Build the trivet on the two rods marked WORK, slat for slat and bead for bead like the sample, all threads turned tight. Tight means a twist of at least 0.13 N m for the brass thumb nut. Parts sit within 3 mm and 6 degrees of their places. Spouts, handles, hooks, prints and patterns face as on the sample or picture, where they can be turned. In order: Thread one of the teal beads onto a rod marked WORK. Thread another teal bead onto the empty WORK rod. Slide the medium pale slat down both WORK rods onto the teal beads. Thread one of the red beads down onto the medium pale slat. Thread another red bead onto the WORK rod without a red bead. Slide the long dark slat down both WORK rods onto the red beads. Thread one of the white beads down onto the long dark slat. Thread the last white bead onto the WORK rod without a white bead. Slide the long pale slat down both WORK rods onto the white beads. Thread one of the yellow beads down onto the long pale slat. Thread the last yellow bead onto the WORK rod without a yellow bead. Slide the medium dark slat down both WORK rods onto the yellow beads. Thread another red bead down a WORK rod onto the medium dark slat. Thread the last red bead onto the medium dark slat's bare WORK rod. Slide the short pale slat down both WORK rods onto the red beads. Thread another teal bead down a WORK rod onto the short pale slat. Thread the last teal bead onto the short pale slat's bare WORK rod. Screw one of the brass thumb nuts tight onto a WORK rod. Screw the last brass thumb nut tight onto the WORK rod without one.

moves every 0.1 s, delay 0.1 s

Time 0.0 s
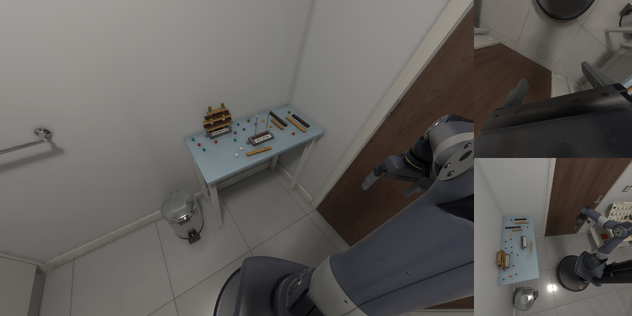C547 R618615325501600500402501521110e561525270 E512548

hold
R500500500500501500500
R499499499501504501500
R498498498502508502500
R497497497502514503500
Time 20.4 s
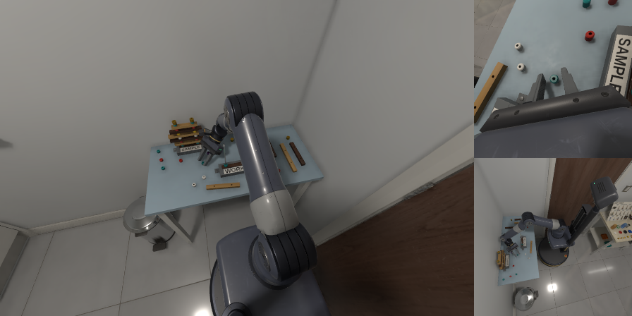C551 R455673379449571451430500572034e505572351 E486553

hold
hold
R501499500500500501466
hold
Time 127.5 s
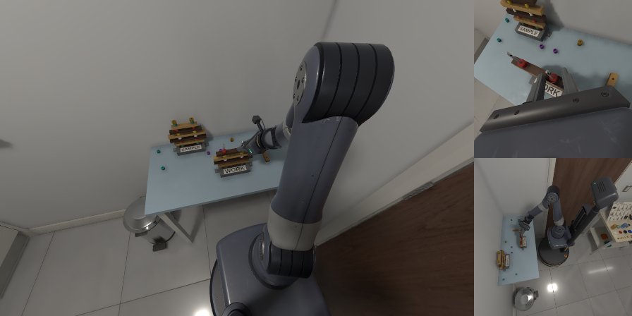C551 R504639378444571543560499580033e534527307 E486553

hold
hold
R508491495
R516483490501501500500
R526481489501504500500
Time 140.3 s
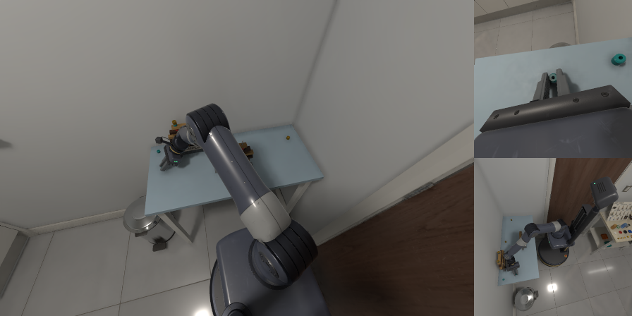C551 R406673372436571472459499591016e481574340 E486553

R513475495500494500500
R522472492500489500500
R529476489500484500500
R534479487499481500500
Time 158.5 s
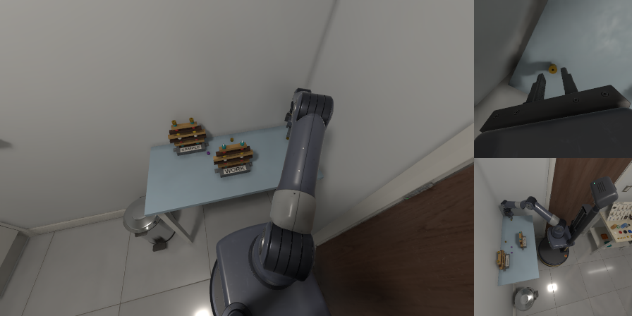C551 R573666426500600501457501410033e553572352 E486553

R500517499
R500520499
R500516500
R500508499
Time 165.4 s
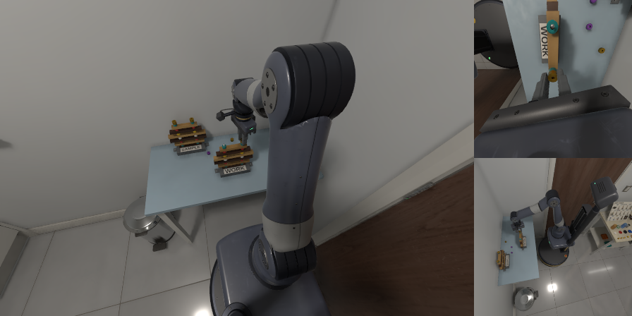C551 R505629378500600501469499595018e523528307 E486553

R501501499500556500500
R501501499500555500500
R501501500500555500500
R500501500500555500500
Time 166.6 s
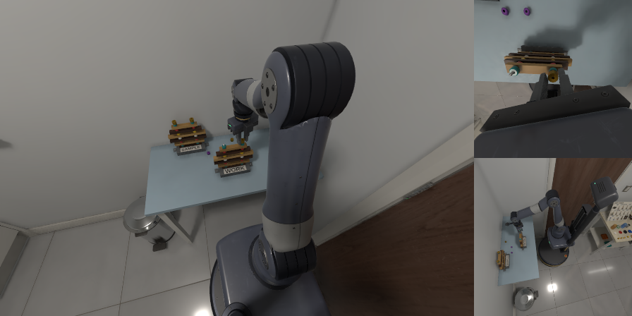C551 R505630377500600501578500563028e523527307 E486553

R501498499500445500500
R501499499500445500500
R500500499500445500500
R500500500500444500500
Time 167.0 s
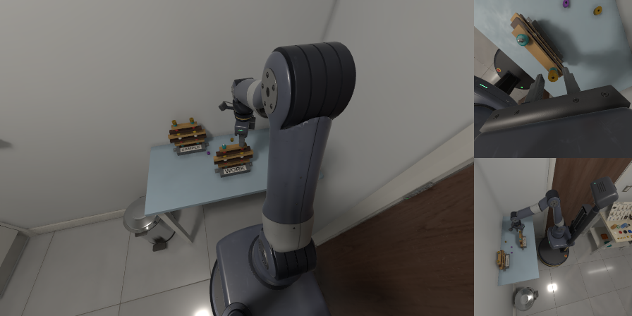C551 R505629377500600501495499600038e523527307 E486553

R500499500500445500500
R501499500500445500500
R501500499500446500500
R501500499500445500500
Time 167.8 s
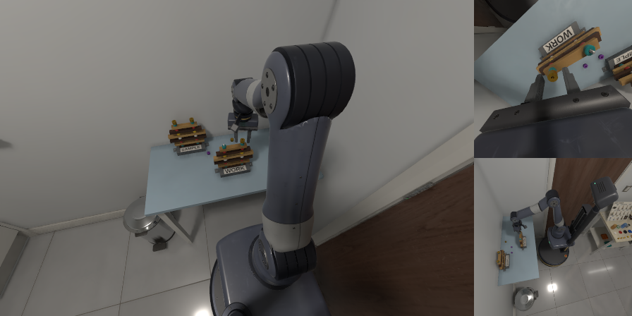C551 R505629377500600501400500495038e523527307 E486553

R501500500500446500500
R500499500500445500500
R500499499500445500500
R500500499500444500500
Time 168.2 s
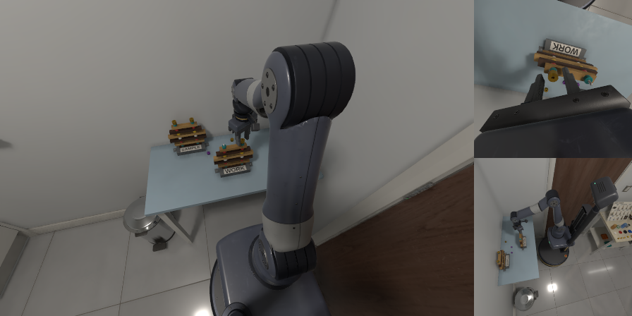C551 R505629377500600501445501417038e523527307 E486553

R501500500500445500500
R501499500500445500500
R501499499500445500500
R500500499500446500500
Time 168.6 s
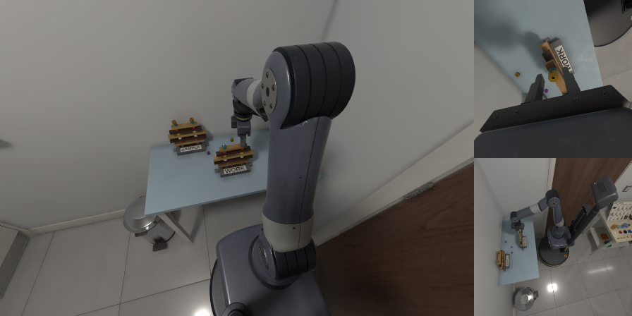C551 R506629377500600501524501403038e523527307 E486553

R500500499500445500500
R501500500500445500500
R501499500500445500461
R501499500500446500500
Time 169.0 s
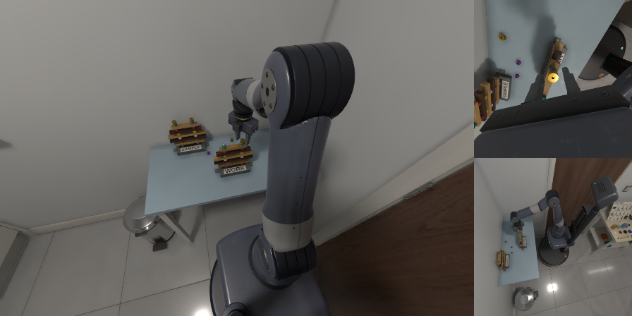C551 R506629377500600501589500454037e523528307 E486553

R500500499500453501500
R500500499500491501500
R501500499500533500500
R501500499500552500500
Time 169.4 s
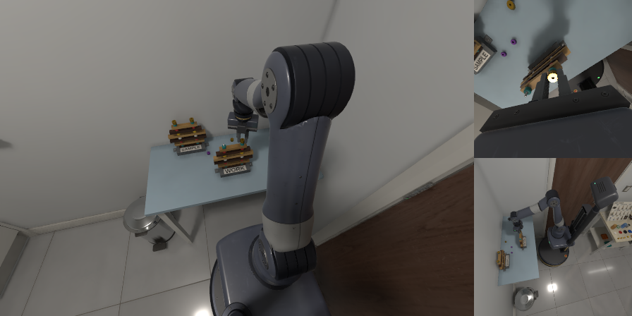C551 R505629377500600500597501477018e523528307 E486553

R501500500500555500500
R500500500500555500500
R500500500500555500500
R500500499500554500500
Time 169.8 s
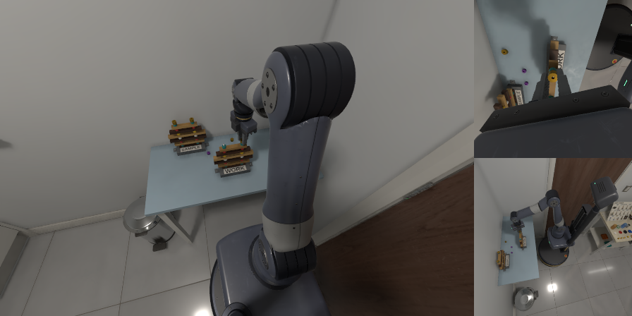C551 R505629377499600501548501412018e523527307 E486553

R501500499500555500500
R501500500500556500500
R500500500500555500500
R500500500500555500500
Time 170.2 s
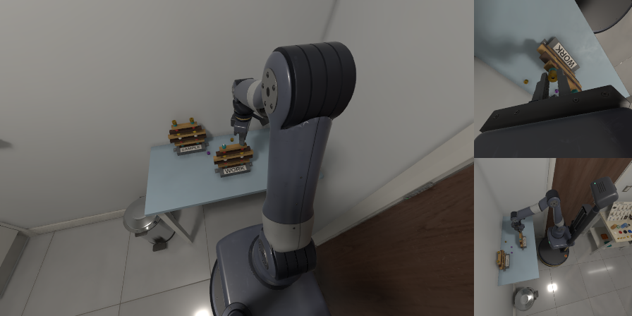C551 R505629377500600501457501410018e523527307 E486553

R501500499500554500500
R501500499500555500500
R501500500500554500500
R500500500499556500500
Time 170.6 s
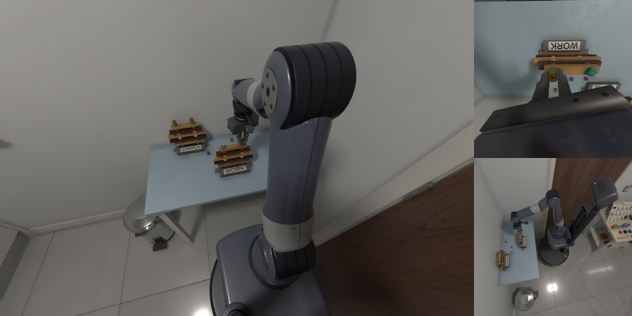C551 R506629377500600501408500460018e523527307 E486553

R500500500499556500500
R501500499500555500500
R501500499500555500500
R501500499500554501500
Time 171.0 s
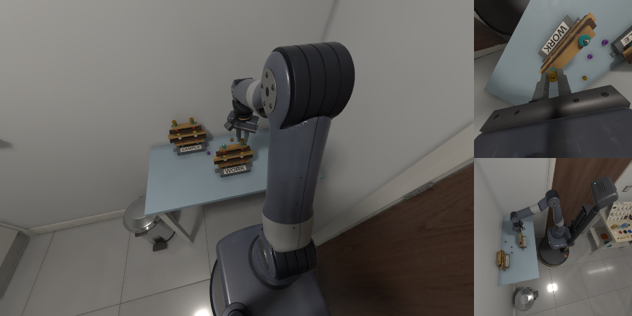C551 R505629377500600501409500542018e522528307 E486553

R501500499500555501500
R500500499500556500500
R500500500500555500500
R501500500500555500500
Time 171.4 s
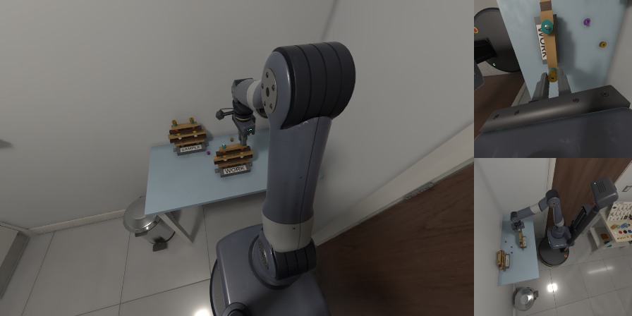C551 R505629377500600501470499595018e523527307 E486553

R501500500500555500500
R501500500500555500500
R501500500500554500500
R500500499500555500500
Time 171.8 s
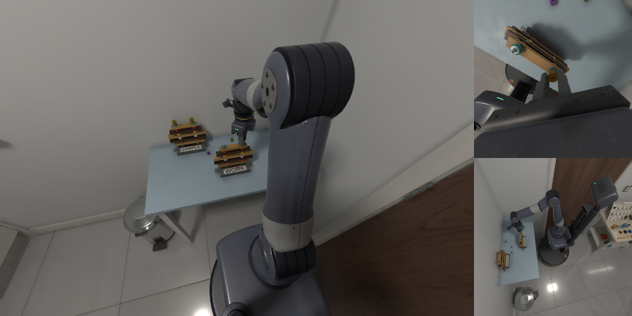C551 R506629377500600501550500586018e523528307 E486553

R500500499500552500500
R501500499500532500500
hold
hold
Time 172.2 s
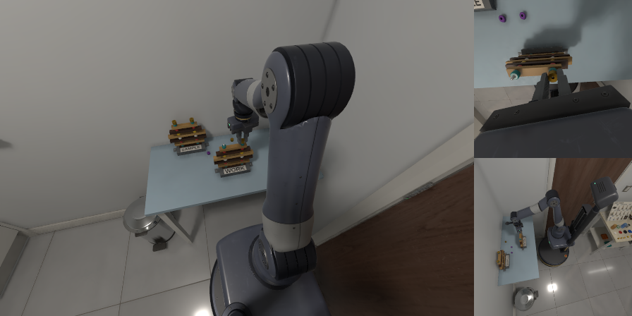C551 R506629377500600501590500543018e523528307 E486553

R500500500500500500500
hold
hold
R501500499500477500520
R501500499500453500500
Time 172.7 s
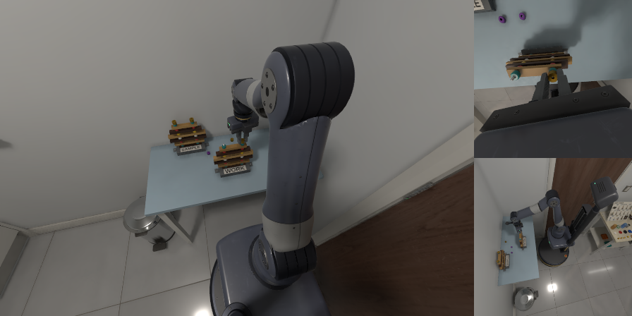C551 R505629377500600501589500546018e522528307 E486553

R500499500500445500500
R500499500500446501500
R501500500500445501500
R501500499500445500500
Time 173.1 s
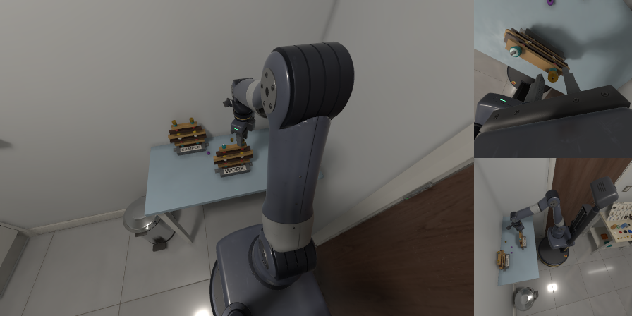C551 R505629377500600500526500596038e523528307 E486553

R500499499501445500500
R500499499500445500500
R501499500500445500500
R501500500500445500500
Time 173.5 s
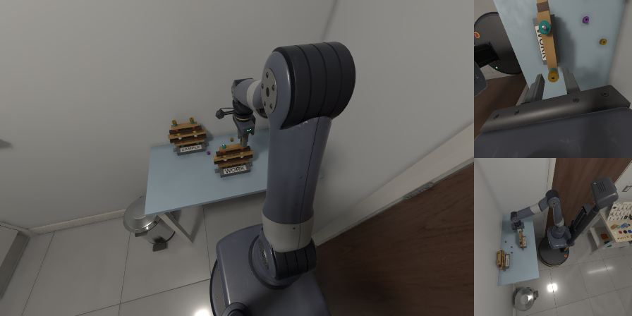C551 R505629377500600501446499584038e522528307 E486553

R501500499500445500500
R500500500500445500500
R500499500500446500500
R500499500500445500500
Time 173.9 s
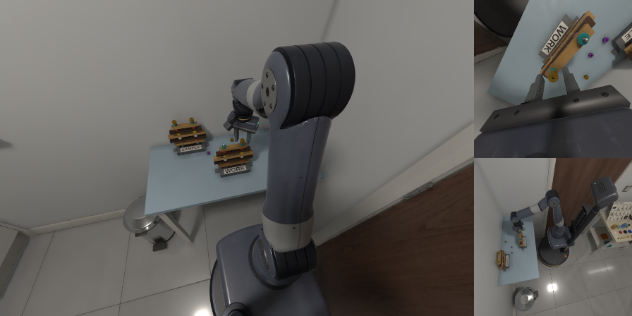C551 R505630377500600501404500527038e523528307 E486553

R501499499500445500500
R501500499500444500500
R501500499500445500500
R500500500500446500500
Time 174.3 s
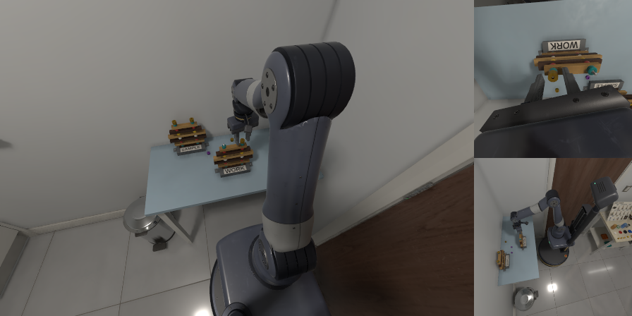C551 R505629377500600501416501446038e523527307 E486553

R500499500500446500500
R501499500500445500500
R501499499500445500500
R501500499500446500500
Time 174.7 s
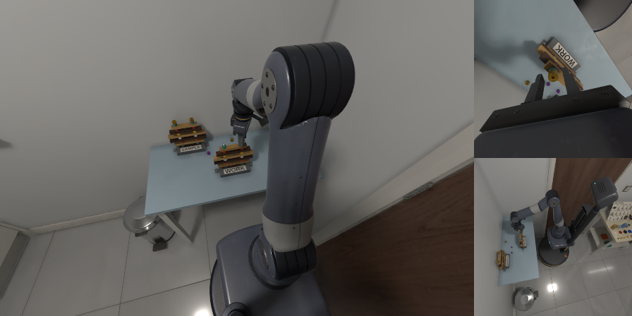C551 R505629377500600501484501401038e523528307 E486553

R500500499500445500500
R500500500500445500500
R500499500500445500500
R501499500500445500461
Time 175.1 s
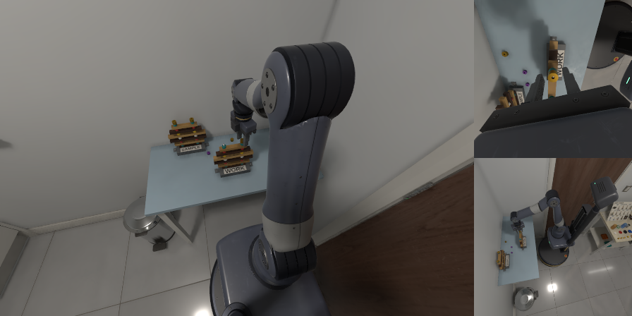C551 R505630377500600501569501428038e522528307 E486553

R501500499500444500500
R501500499500452500500
R500499499500492500500
R500499500500533501500
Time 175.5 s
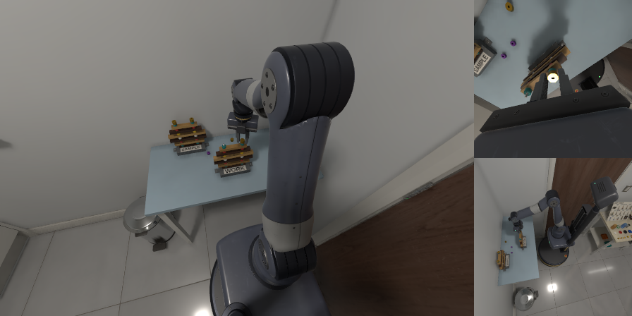C551 R505630377500600501599500490018e522528307 E486553

R501499500500552501500
R501499500500555500500
R500499499500554500500
R500499499500555500500
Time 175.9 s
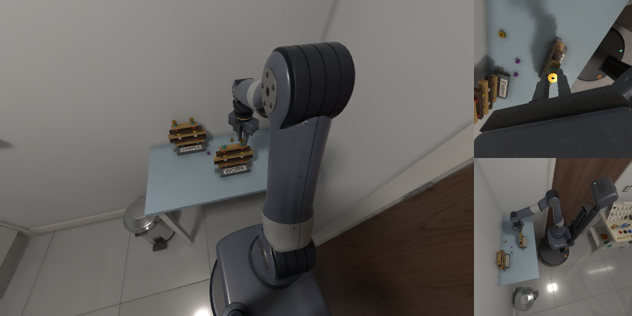C551 R506630377499600500573501432018e523528307 E486553

R500499499500555500500
R501499500500555500500
R501500500500555500500
R501499500500555500500
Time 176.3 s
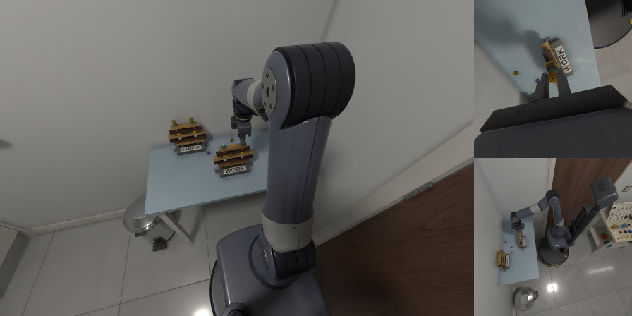C551 R506630377499600501489501401018e523527307 E486553

R500499500500556500500
R500499499500555500500
R500499499500556500500
R500499499500556500500
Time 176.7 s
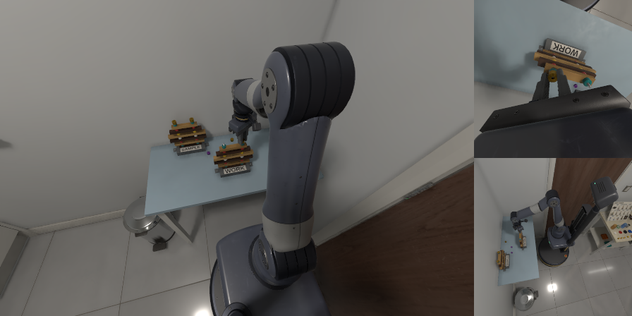C551 R505630377500600501419501442018e522527307 E486553

R501499500500555500500
R501500500500554501500
R501500500500556501500
R500499499500555500500
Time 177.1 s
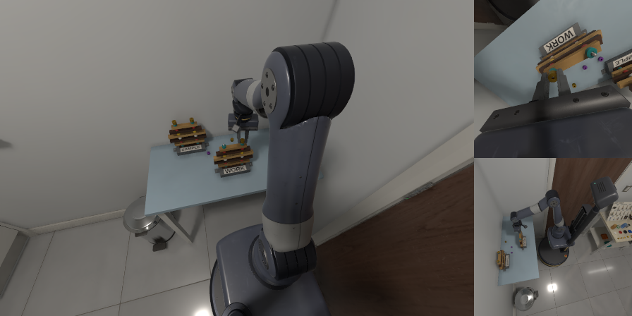C551 R506630377500600501403500522017e523528307 E486553

R500499499500554500500
R500499499500555500500
R501499499500556501500
R501499500500556501500
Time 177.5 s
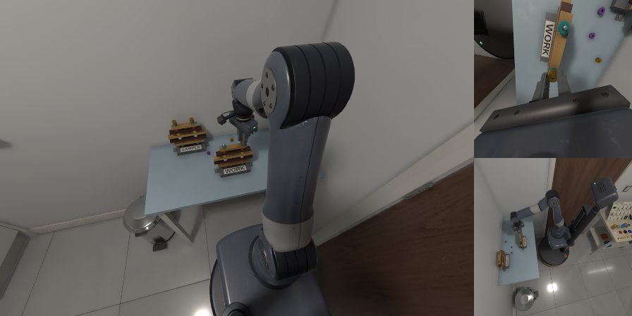C551 R505630377500600501441499581017e522528307 E486553

R500499500500555500500
R500499500500555500500
R500499499500555500500
R501499499500556500500
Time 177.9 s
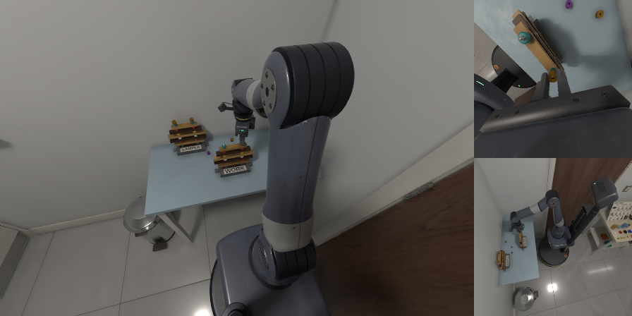C551 R505630377500600501521499598017e522528307 E486553

R501499499500554500500
R501499499500551500500
R500499499500533500500
hold
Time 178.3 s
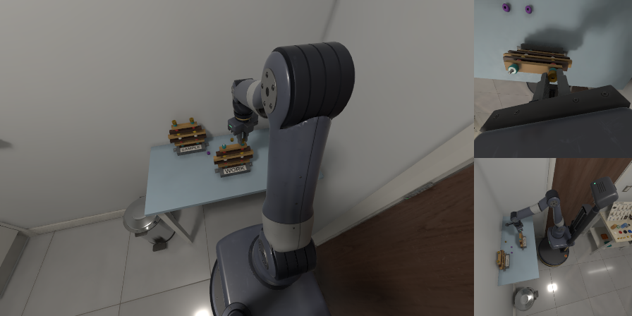C551 R506630377500600501586500551017e523528307 E486553

hold
hold
hold
R501499500500477501521
R501499500500454501500
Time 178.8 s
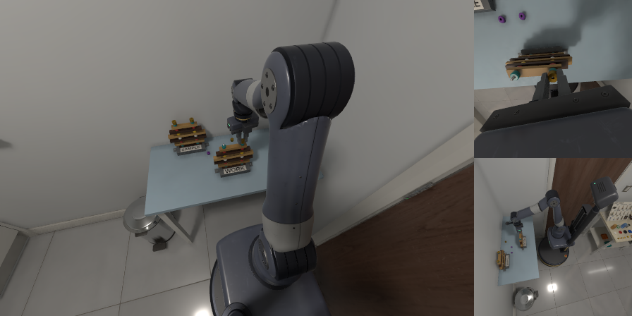C551 R505630377500600501588500547018e523528307 E486553

R500499499500446500500
R500500499500445500500
R501500499500445500500
R501500500500445500500
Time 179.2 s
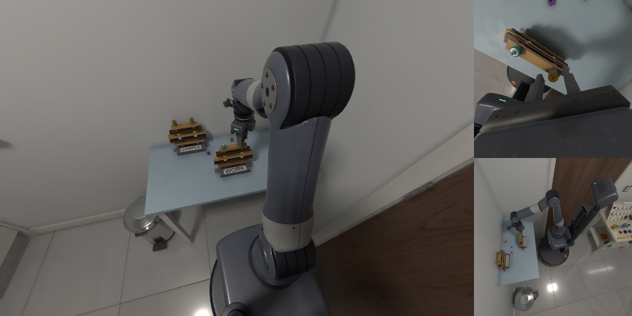C551 R505630377500600501526499597038e523528307 E486553

R500499500500445500500
R500500500500444500500
R501500499500444500500
R501500499500445500500
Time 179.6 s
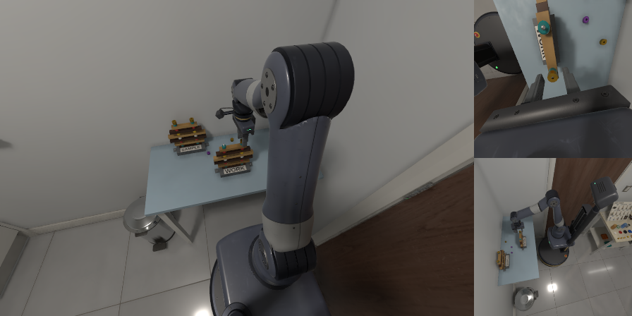C551 R505630377500600501446499584038e522528307 E486553

R501499499500445500500
R500499500500445500500
R500499500500445500500
R501500499500445500500
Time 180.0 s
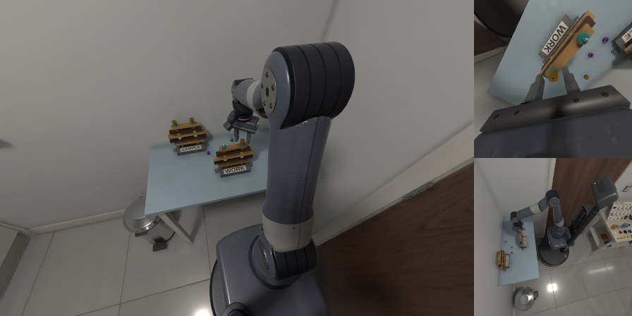C551 R505630377500600501401500517038e522528307 E486553

R501500499500445500500
R501499500500445500500
R500499500500445500500
R500500499500445500500
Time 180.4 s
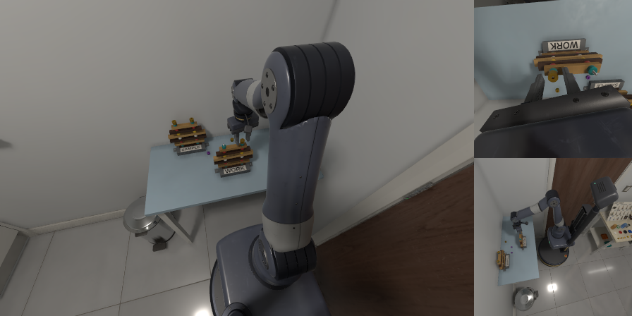C551 R506630377500600501416501446038e523528307 E486553

R500500499500445500500
R501499500500445500500
R501499500500445500500
R501500499500445500500
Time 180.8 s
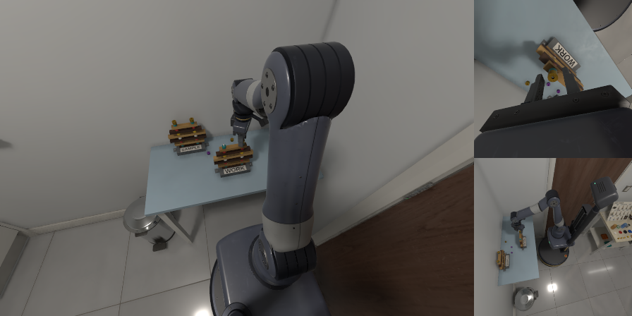C551 R505630377500600501483501402038e523528307 E486553

R500500499500444500500
R500499500500444500500
R501499500500445500500
R501500499500446500461
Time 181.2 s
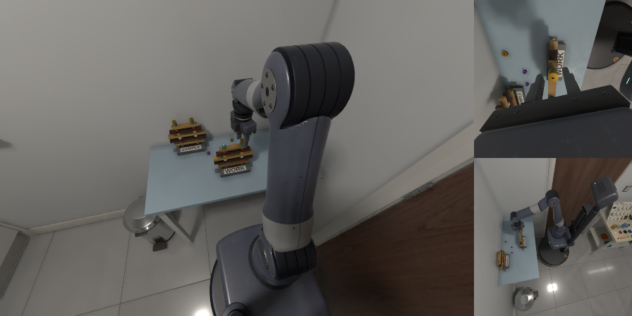C551 R505630377500600501570501428038e522528307 E486553

R501500499500445500500
R500499500500452500500
R500499500500491500500
R500500499500532501500
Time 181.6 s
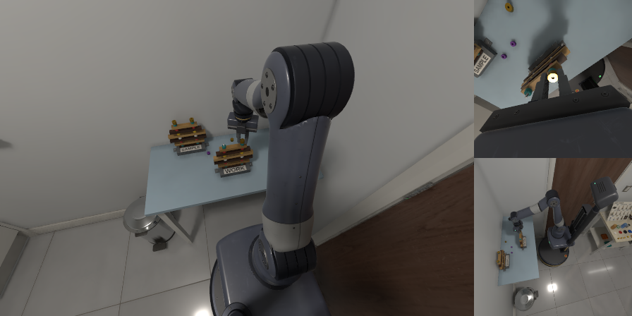C551 R505630377500600501600500490018e522528307 E486553

R501500499500552501500
R501500499500556500500
R500500500500555500500
R500500500500555500500
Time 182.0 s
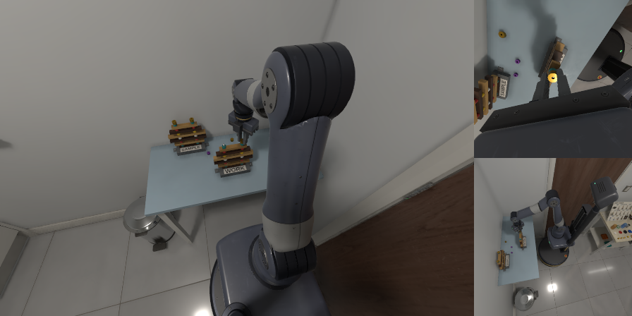C551 R506630377500600501573501432017e523528307 E486553

R500500500500554500500
R500500499500555500500
R500500499500555500500
R500500499500555500500
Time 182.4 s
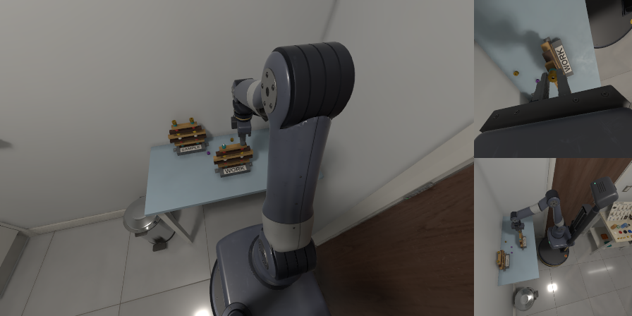C551 R505630377500600501488501401017e522528307 E486553

R500500500500555500500
R501500500500555500500
R501500500500555500500
R501500499500556500500
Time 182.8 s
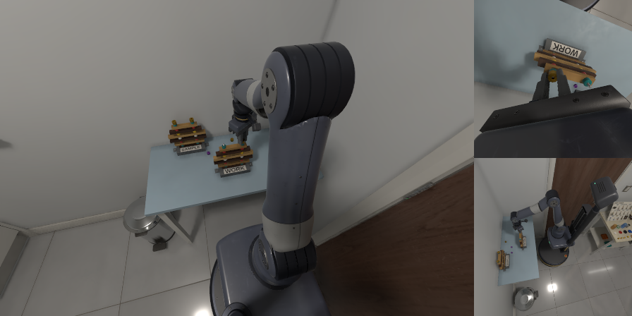C551 R505630377500600501418500443017e523528307 E486553

R500500499500555500500
R500500500500555500500
R501500500500555500500
R501500500500554500500
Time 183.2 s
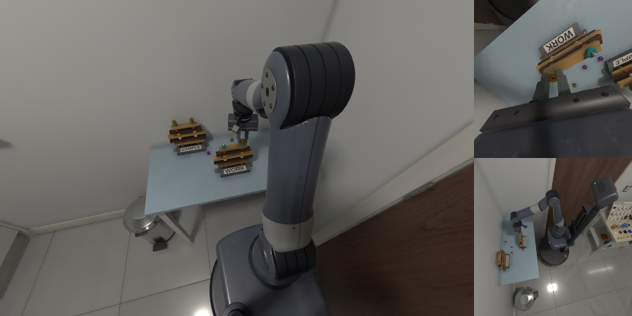C551 R505630377500600501401500512017e522528307 E486553

R501500499500555500500
R501500499500555500500
R501500500500555500500
R501500500500555500500
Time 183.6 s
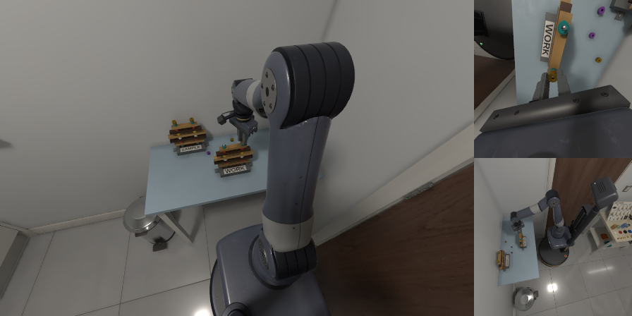C551 R505630377500600501451499587017e523528307 E486553

R500500500500555500500
R500500499500555500500
R501500499500555500500
R501500499500555500500
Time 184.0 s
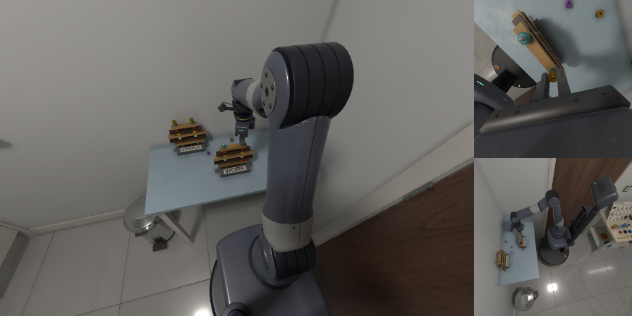C551 R505630377500600501521499598017e522528307 E486553

R501500500500556500500
R501500500500551500500
R501500500500532500500
R500500499501511500500
